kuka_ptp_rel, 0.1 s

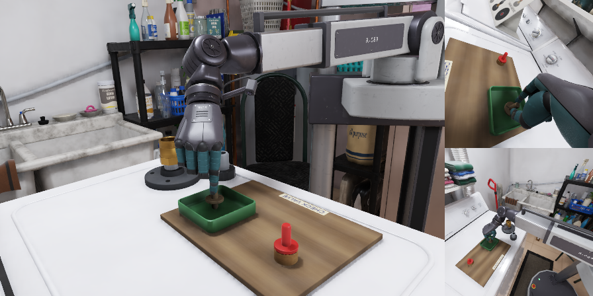R joints 46 87 149 33 -68 -63, 587 -404 61, 1 0 -100, 99 16 1, 0, tips 15 36 122, 16 62 122, 6 34 79, -8 30 72, -17 31 64. Torso joints 702. Camera 1085 -270 287, -93 -21 -30, -21 98 -4

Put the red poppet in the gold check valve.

PTP_REL {A1 -0.14, A2 0.59, A3 0.0, A4 -0.17, A5 -0.42, A6 0.47}
GRIP(1.6)
SET_thumb({thumb_x 0.0, thumb_y -3.2, thumb_z 0.0})
SET_index({index_x 0.0, index_y 3.1, index_z 0.5})
